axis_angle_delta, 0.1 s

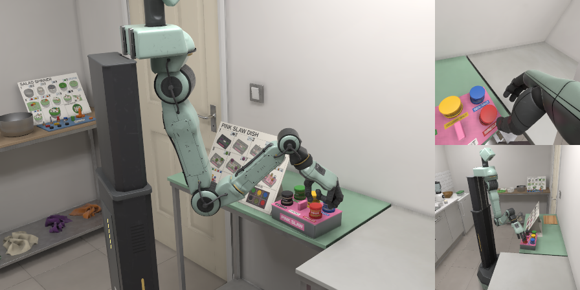R 506 -205 143, 10 25 -96, 70 -71 -11, 51, tips 20 21 148, 31 91 150, 8 91 149, -14 48 80. Base. Camera -447 -1449 891, 39 86 -33, 90 -43 -4

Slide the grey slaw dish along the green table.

position: -1.7 -0.2 -0.5; rotation: 0.43 -0.05 -0.90 8.3; gripper: 5.1; thumb: 0.0 0.0 0.0; index: 0.0 0.0 0.0; middle: 0.0 0.1 0.0; ring: 0.0 0.0 0.0
base: 0.0 0.0 0.0
